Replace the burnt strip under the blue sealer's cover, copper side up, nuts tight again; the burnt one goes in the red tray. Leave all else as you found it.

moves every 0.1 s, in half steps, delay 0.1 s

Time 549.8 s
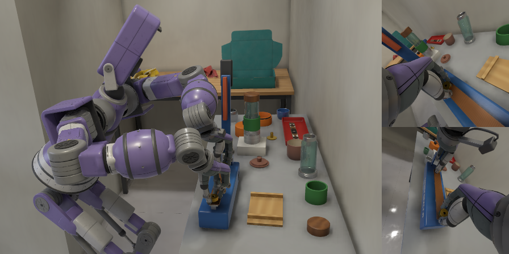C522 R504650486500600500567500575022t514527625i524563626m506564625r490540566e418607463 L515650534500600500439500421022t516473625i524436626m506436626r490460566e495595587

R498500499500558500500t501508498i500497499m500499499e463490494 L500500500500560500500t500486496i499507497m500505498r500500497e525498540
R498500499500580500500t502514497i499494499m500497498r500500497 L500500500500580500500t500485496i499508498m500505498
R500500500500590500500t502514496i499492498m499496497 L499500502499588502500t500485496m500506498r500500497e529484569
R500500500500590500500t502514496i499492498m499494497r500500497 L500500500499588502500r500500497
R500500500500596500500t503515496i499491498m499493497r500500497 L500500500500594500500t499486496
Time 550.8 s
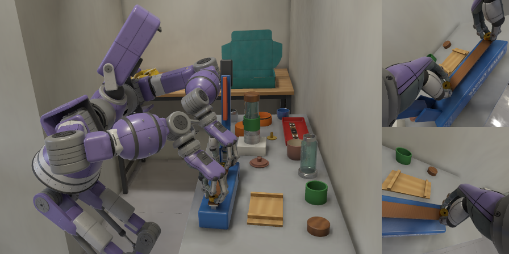C522 R504650486500600501575500434019t514529624i524562626m506563625r490540559e417600463 L515650534500600500421500561019t516471624i524437626m506436625r490459558e507595622

Lr500499499
R500500500499502502500
Rr500501499 Lt499490497i499506498m500504499r500499499
Lr500499499
Rt502509498i499495499m500496499 Lt500494499i499504499m500502500
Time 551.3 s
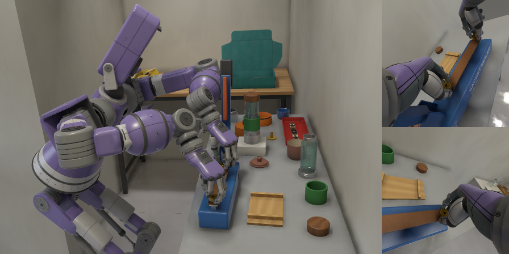C522 R504650485500600500566500424019t514529624i524562626m506563625r490542557e423598465 L515650534500600500429500571020t516471624i524437626m507436625r490458556e508596627

R500498500500496500500t500502500i500499500m500499500r500499500 L500500500500496500500t500499500i500501500m500501500r500500501
R500498500500486500500t500499500i500501500m500501500r500499501 L500500500500486500500t500501500i500499500m500499500r500501501
R500500500500470500500t500499500i500501500m500501500 L500500500500470500500i500498500m500498500
R500500500502450501500t500498500i500502500m500502500 L500500500500450500500t500501500i500498500e492482460
R500502500502422501500t500498500i500503500m500503500 L500500500500422500500t500502500i500497500m500497500
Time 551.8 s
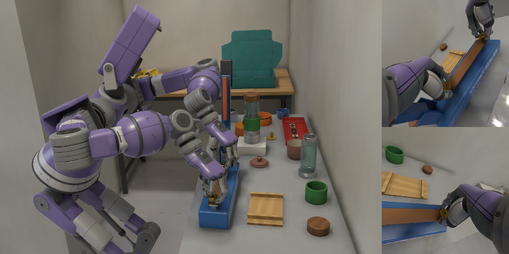C522 R504650486500600500577500436023t514527625i524564626m505565625r490541558e420599464 L515650534500600500419500558024t516474625i524435626m507435625r490458557e508596625

R498502499500404500500t500497500m500504500 L498500499500404500500t500502500e480480417
R498500499501404498500m500502500 L498500499500402500500i500497500r500500501
R500498500501406498500t501500500i500502500r500500503e475512496 L500500500503406499500t500500499r500501504
R501500498500408500500r500499505 L500502500503408499500t500499500r500501505e470502419
R501500498500410500500m501500500r500499506 L498502499500410500500r500501506e467500424
